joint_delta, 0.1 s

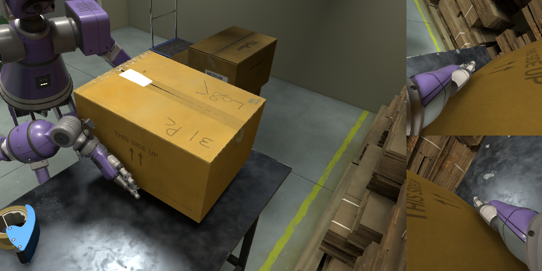R joints 75 13 -46 94 -141 63 -63, 604 112 112, 12 94 -31, 73 -30 -61, 4, tips 55 104 74, 26 141 100, 4 105 126, -13 83 124. L joints 23 36 20 130 34 -72 121, 515 335 123, 78 -54 -31, -30 -77 56, 9, tips 55 -104 74, 27 -144 97, 3 -111 124, -14 -85 122. Torso joints 370. Camera 1270 -192 788, -62 50 -61, 59 81 7

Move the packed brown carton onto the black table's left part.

R549461427498428526592496i501503496m508486500r507495497 L488510538487523511483498t501500500i500500500m511504500r507507500
